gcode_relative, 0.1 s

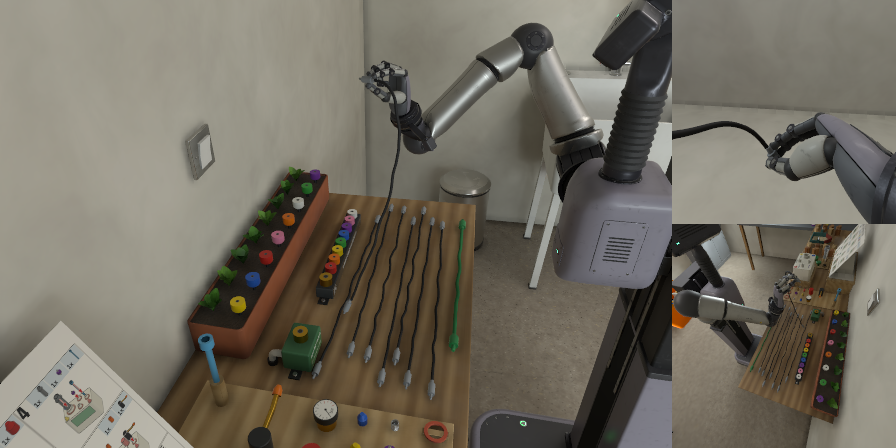R 499 -44 500, 63 67 39, -20 -33 92, 6, tips 12 26 105, 21 45 105, 7 45 106, -9 36 47. Base. Camera 331 888 808, 22 -80 -56, -97 -23 -5

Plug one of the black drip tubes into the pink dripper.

G91 G1 X-7.8 Y24.3 Z7.3 A0.6 B-0.7 C0.9 S0.0
